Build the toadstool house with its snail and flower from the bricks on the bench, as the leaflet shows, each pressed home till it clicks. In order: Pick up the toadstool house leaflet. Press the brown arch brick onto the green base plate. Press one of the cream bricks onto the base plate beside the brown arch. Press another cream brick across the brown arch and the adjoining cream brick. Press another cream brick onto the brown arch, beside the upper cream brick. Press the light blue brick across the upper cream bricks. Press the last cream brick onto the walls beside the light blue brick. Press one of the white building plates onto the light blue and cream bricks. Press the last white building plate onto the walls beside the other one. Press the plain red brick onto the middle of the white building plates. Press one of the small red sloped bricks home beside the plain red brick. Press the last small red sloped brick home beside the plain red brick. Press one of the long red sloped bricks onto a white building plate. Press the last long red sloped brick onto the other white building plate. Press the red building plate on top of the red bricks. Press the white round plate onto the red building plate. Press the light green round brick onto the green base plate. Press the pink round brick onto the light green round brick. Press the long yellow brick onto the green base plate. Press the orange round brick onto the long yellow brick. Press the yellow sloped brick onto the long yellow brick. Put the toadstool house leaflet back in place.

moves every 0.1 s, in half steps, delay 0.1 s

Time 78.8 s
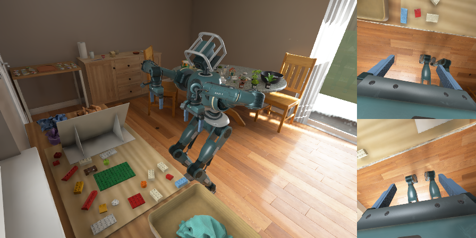C530 R468644538500600500444500583110e446601609 L522638470500600499445500584110e596600470

hold
R494498506496500498500
R484496514492500494500
R465494527484502486500
R449490541478502479500
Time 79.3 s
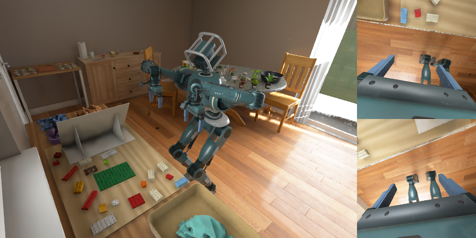C530 R466644540503600496444505583110e445602612 L522638470500600499445500584110e596600470

R435486550473504475500
R427486558467504473500
R422486562465504469500
R420484562465502469500
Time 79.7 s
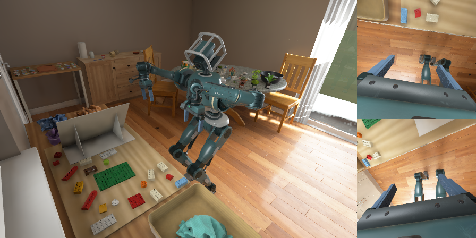C530 R452641551521594474450533580110e439611634 L522638470500600499445500584110e596600470

R421484560465502469500e506546592
R420484562465504471500e512536582
R422484562465504471500
R422484562467504469500
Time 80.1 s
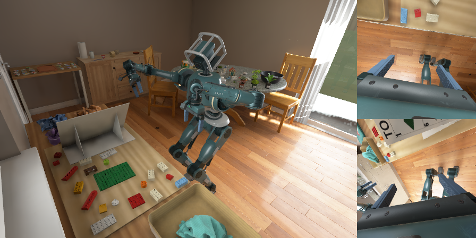C530 R435637564540577451463563568110e439621654 L522638470500600499445500584110e596600470

R427486558469504471500
R435486550471502475500
R451490539476502481500
R467494525486502488500
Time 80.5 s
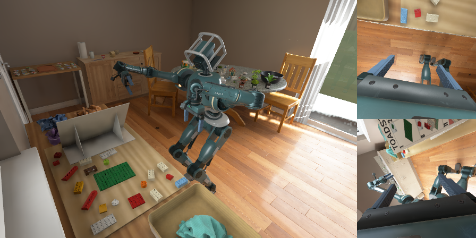C530 R420634576552555435479583552110e442628662 L522638470500600499445500584110e596600470

R484496514492502494500
hold
R500500500500500500500
hold
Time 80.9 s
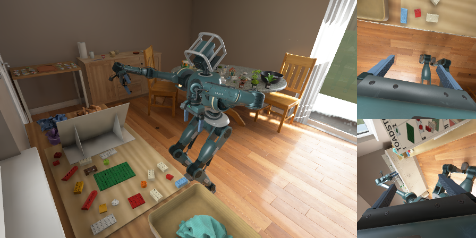C530 R417633578553549431483586548110e442630663 L522638470500600499445500584110e596600470

hold
hold
B501500499
B509498496
B522496490
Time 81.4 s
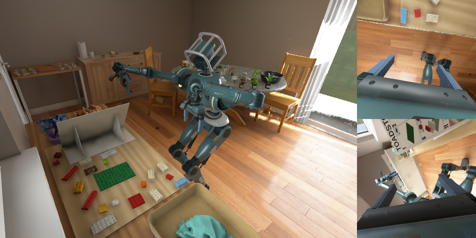C530 R417633578553549431483586548110e442630663 L521638470500600499445500584110e595600470

B536493483
B548491477
B556489473
B560488471
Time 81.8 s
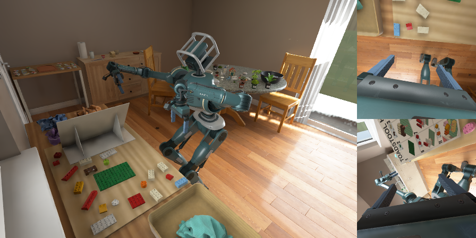C530 R401633580550550429485586549110e432630663 L500638465499600499450500586110e577600463

B560488471
B556489473
B548491477
B536493482
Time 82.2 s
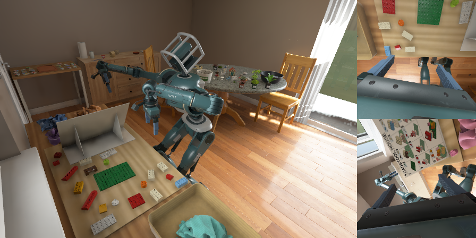C530 R377634583544549425490586550110e415630664 L465639461500600499457500590110e542600452

B522495489
B509498495
hold
hold
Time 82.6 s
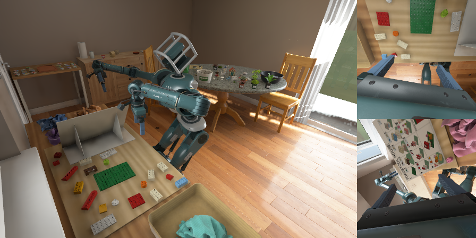C530 R368634585541549424491586551110e407630665 L453638461500600499460501592110e526600449

hold
hold
hold
hold
L486498510502498502460
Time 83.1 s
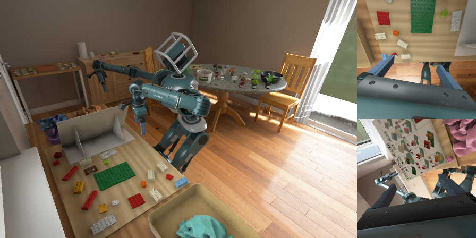C530 R369633585541549424491586551110e407630665 L454638461499600499460500592110e527600449

L468496519506496504500
L441494535510494506500
L421492548514492510500
L405490558516490512500e434468518
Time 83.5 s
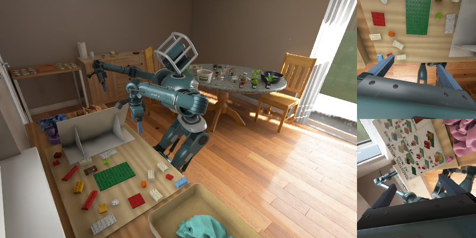C530 R369633585541550424491586551110e407630665 L448638465497600503457496590110e522597450

L394490563518488514500e427470522
L390490567520488514500e421476526
L390488567520488514500
L390486565520488514500
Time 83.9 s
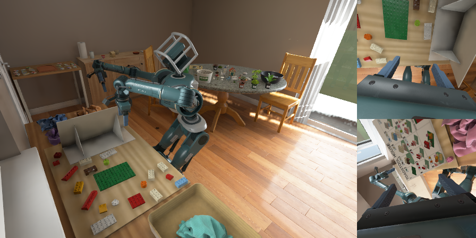C530 R369634585541550424491586551110e407630665 L424635480486598517451479585074e502590456

L388488565520488512500
L390490567522488513500e419500536
L392492565522488513500e423504538
L401494560520490512500e429510538
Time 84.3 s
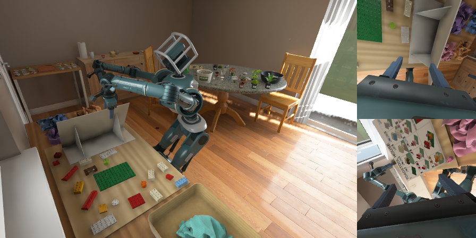C530 R369633585541550424491586551110e407630665 L403633492478593528447464577070e489590461

L415502550516492510500
L435508536512494508500
L459514523508496504500
L480514512
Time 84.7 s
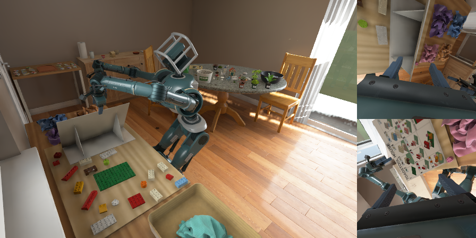C530 R369634585541549424491586551110e407630665 L386633503470588537445452569070e476593468

L494512504502498502500
hold
hold
L500500500
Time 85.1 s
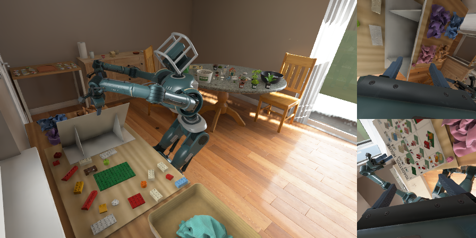C530 R369633585541549424491586551110e407630665 L383636504468587539445450567070e474595469

hold
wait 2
L494512508
L488524516
L490538514
